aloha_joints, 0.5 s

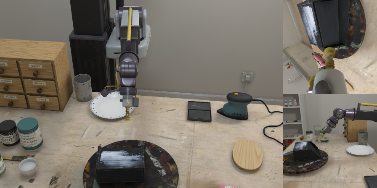R joints 82 97 135 135 -2 -58 -96, 168 -857 930, 6 -62 -78, -24 75 -62, 40. Torso joints 495. Camera 351 -1829 1758, -11 81 -58, 99 13 0
[1.427, 1.686, 0.135, 0.135, -0.039, -1.008, -1.681, 1.00, 0.495]

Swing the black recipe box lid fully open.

[1.442, 1.611, 0.140, 0.140, -0.019, -0.797, -1.755, 1.00, 0.495]
